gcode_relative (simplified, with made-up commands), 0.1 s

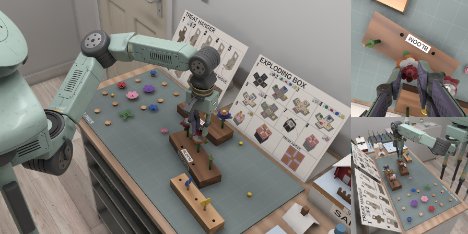R 663 -139 144, 0 0 -100, -33 94 0, 25. Base. Camera 78 -826 955, 44 62 -65, 82 -57 1

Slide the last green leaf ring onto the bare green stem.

G91 G1 X-0.5 Y0.1 Z-4.9
